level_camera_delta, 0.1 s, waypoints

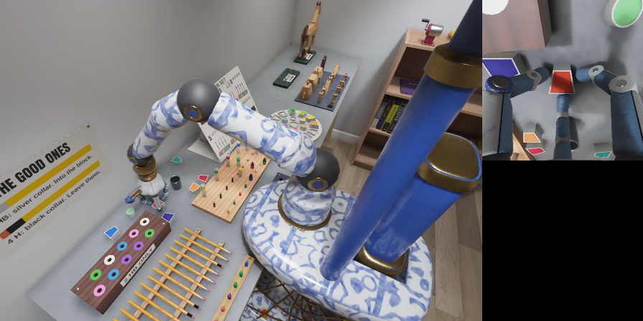R -301 798 575, 0 100 0, -46 0 89, 40, tips 0 -28 147, 24 14 146, -24 14 147. Base. Camera 822, 1 70 71, 100 -2 0

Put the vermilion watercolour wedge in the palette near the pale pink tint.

R500500500500502500494t500505500i496498500m504497500 B500500500
